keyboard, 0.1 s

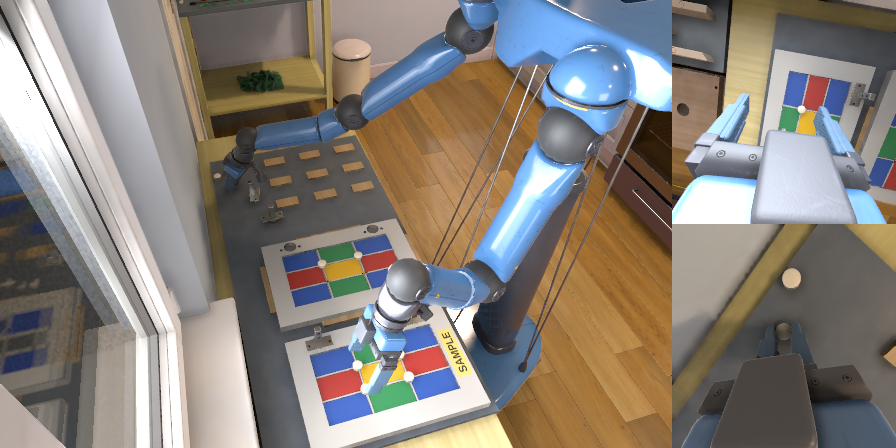R -354 1122 1262, -39 91 17, 42 0 91, 22. L 43 924 502, -32 92 -23, -29 14 95, 94. Base. Camera 1152, -1 72 69, 100 1 0

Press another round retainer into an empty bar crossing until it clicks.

R> r5 x22
